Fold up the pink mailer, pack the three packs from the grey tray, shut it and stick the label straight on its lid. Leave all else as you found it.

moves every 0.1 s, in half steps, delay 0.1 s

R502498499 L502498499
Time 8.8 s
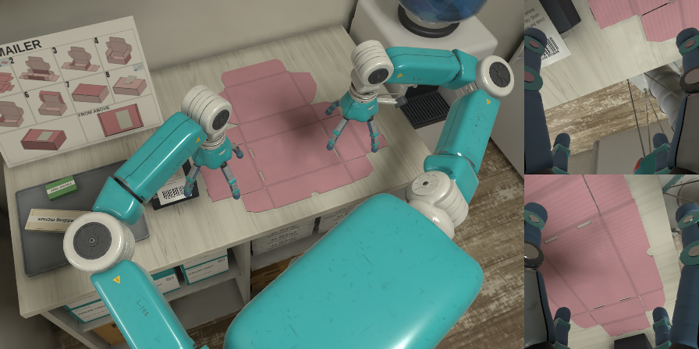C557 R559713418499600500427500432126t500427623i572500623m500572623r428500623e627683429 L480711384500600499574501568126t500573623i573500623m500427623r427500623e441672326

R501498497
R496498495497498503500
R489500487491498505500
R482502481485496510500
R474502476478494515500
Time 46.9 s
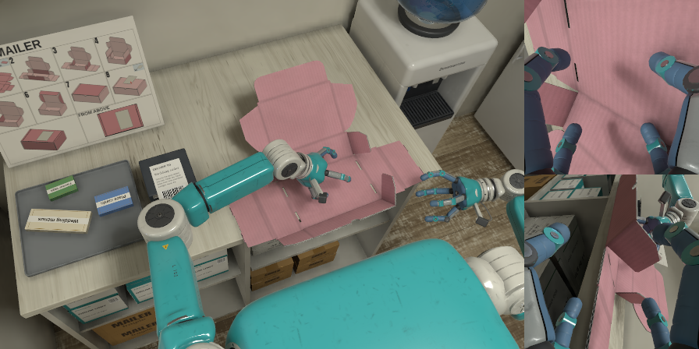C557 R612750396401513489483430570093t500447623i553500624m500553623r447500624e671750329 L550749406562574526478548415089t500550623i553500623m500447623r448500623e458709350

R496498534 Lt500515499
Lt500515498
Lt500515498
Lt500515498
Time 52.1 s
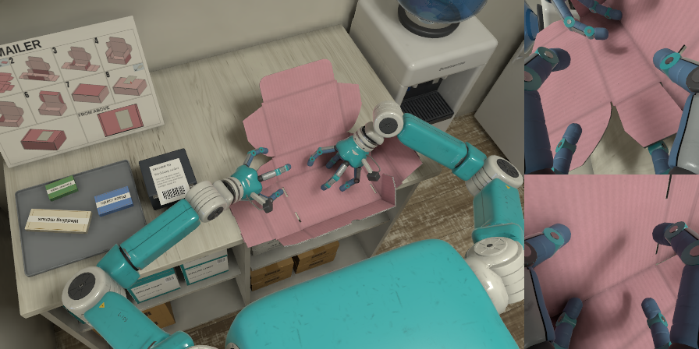C557 R549747408444579476421457542092t500448623i553500624m500553623r448500623e642725391 L515737400569541560536553423092t500553623i553500623m500447623r445500623e425725320

L548486480r503500500e525520514
Rr497500501 L551492489e532522522
Rr497500500 L548496510r504500500e537516531
L543498529e539506535
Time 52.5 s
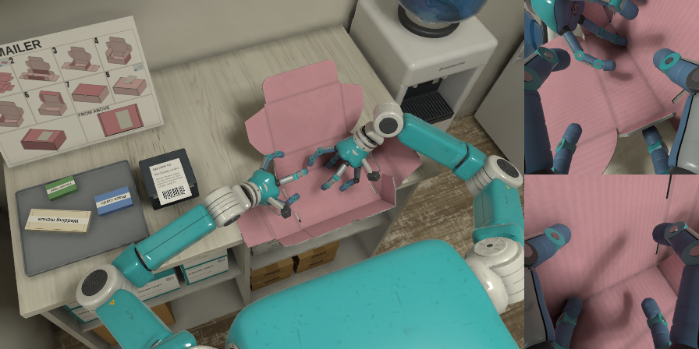C557 R549747408444579476420457542092t500448623i553500624m500553623r448500623e642725391 L525735398569541560536553423092t500553623i553500623m500447623r447500623e431729325

Rr496500500 L536506538e538502533
Rt500498501 L531514537e534504528
L527518539e533504524
L520516535e526502518
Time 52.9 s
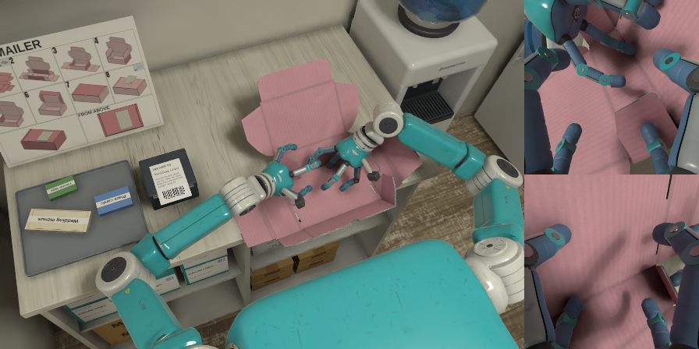C557 R549747408444579476420457542092t500448623i553500624m500553623r448500623e642725391 L532738406569541560536553423092t500553623i553500623m500447623r449500623e439729331

R499518498t500497500r495500500 L494496500e495498498
L464470462r499500500e460492472
L437470453e439484457
Rr494500500 L424484462r498500500e431478447
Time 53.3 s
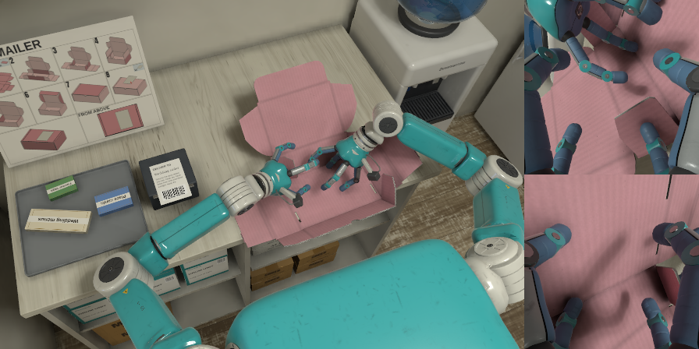C557 R549747408444579476420457542092t500448623i553500624m500553623r448500623e642725391 L526735401568541560536553423092t500553623i553500623m500447623r449500623e433727327

L427496465505506502500e432470444
Rt500496500 L437502457514516508500e436462443
L459502441525530514500r499500500
Rr493500500 L481500426533542520500
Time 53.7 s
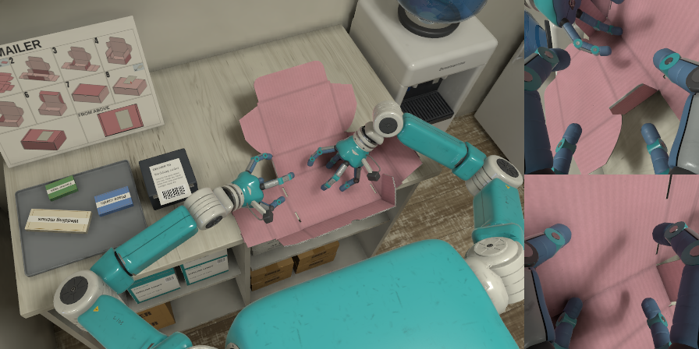C557 R549747408444579476420457543092t500448623i553500624m500553623r448500623e642725391 L513735391573539556524562425092t500553623i553500623m500447623r448500623e419719314

L494500417536544521500
L499502413535540519500
Rr492500500 L514506405522526513500
L528510404
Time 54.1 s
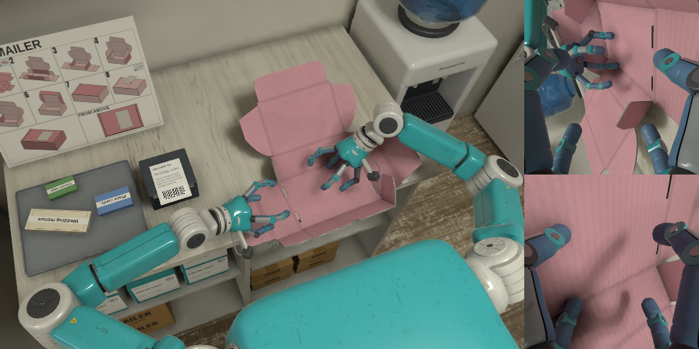C557 R549747408444579476420457543092t500448623i553500624m500553623r448500623e642725391 L513735371582537543496579439092t500553623i553500623m500447623r447500623e411711305

Rt500495500 L523506436
Rr491500500
L502498499500502500500
hold
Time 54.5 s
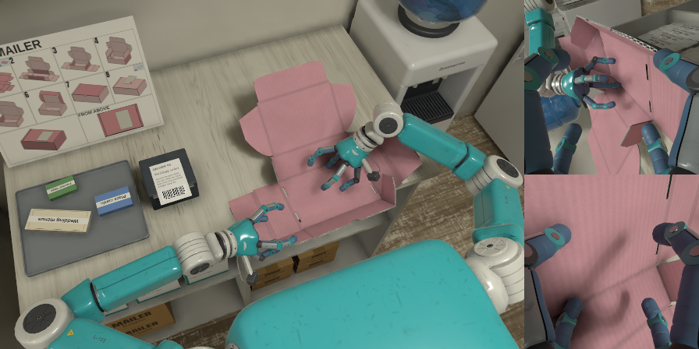C557 R549747408444579476420457542092t500448623i553500624m500553623r448500623e642725391 L516736362582538543495579439092t500553623i553500623m500447623r447500623e411714301

hold
Rr490500500
hold
Rt500494501 L500500504
Rt500494500
Rr489500499
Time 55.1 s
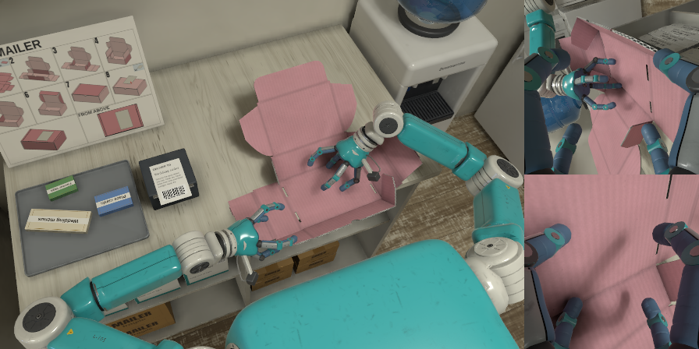C557 R549747408444579476421457542092t500448623i553500624m500553623r448500623e642725391 L516736363582538542495579439092t500553623i553500623m500447623r447500623e411714302

L501500502
hold
Rt500493500r488500499
L502510499
L506534498
